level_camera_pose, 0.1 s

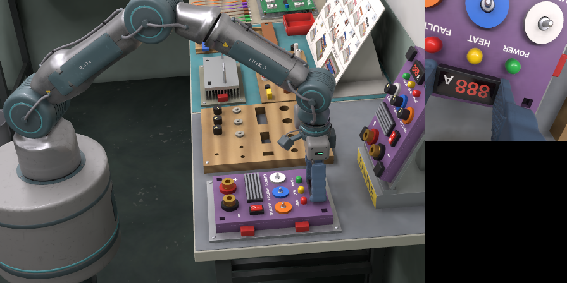R 166 979 1334, 0 100 9, -3 -9 99, 62. Base. Camera 1827, -4 54 84, 100 7 0
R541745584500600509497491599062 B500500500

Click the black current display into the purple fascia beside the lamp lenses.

R541745584499600510496490599053
